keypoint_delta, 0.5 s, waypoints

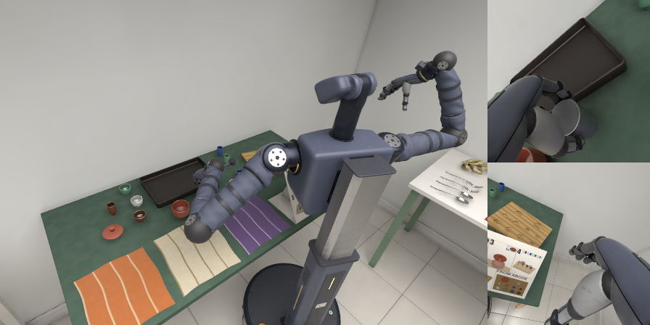R 659 438 1076, -11 99 -9, -47 3 88, 96, tips 15 -12 123, 21 106 124, 4 106 125, -13 107 122, -28 104 102. L -120 880 976, 0 100 0, 62 0 -78, 42, tips 15 -16 124, 24 -74 125, 7 -73 125, -10 -41 57, -22 -41 51. Base. Camera 1760, 4 59 80, 100 -7 0

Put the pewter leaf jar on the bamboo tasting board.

R500500500t500500500i500500500 L516448528488499510511499490t501482497i499510498m499509497r499499500l500500500 B500500500
